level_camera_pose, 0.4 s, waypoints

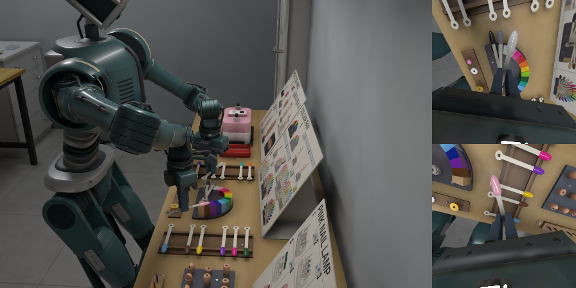R -98 665 1063, 1 100 -1, 42 -1 -91, 8. L -24 676 1297, 1 100 0, 88 -1 -48, 8. Base. Camera 781, 0 41 91, 100 1 0
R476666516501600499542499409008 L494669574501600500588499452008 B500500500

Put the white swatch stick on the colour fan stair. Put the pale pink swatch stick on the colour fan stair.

R476666516501600499542499409000 L494671574501600500588499452000
